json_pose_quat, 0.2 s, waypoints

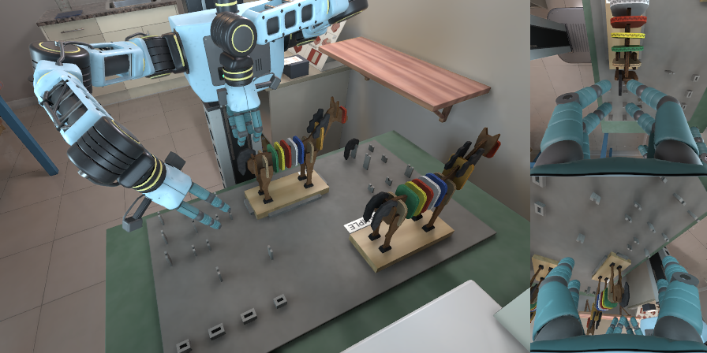R 519 -261 1015, -24 36 -90, -84 -55 0, 112, tips 18 -67 131, 19 66 131, -19 66 131, -19 -67 131. L 396 -99 1053, -1 -1 -100, 100 -3 -1, 20, tips 19 18 131, 19 -18 131, -19 -18 131, -19 18 131. Base. Camera 922 -252 1419, -69 25 -68, 40 91 -7
{"right": {"position": [0.519, -0.261, 1.015], "rotation": [0.105, -0.857, 0.465, 0.195], "gripper": 0.112, "thumb": [0.018, -0.067, 0.131], "index": [0.019, 0.066, 0.131], "middle": [-0.019, 0.066, 0.131], "ring": [-0.019, -0.067, 0.131]}, "left": {"position": [0.396, -0.099, 1.053], "rotation": [0.000, -0.717, -0.697, 0.010], "gripper": 0.020, "thumb": [0.019, 0.018, 0.131], "index": [0.019, -0.018, 0.131], "middle": [-0.019, -0.018, 0.131], "ring": [-0.019, 0.018, 0.131]}, "base": [0.000, 0.000, 0.000]}

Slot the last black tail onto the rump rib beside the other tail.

{"right": {"position": [0.519, -0.260, 1.015], "rotation": [0.104, -0.857, 0.465, 0.194], "index": [0.019, 0.067, 0.132], "ring": [-0.019, -0.067, 0.132]}, "left": {"position": [0.390, -0.035, 1.083], "rotation": [0.005, -0.714, -0.700, 0.006], "gripper": 0.019}}
